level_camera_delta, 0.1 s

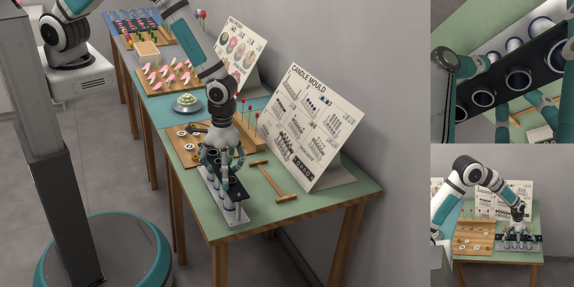R 19 694 894, 1 100 -5, 92 1 38, 53, tips 0 -34 146, 97 -34 141, 20 28 147, -20 28 146, -97 -32 142. Camera 799, 0 56 83, 100 0 0

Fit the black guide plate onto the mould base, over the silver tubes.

R499508499500500500485t500515494i498503502m499483495r505487495l502502501
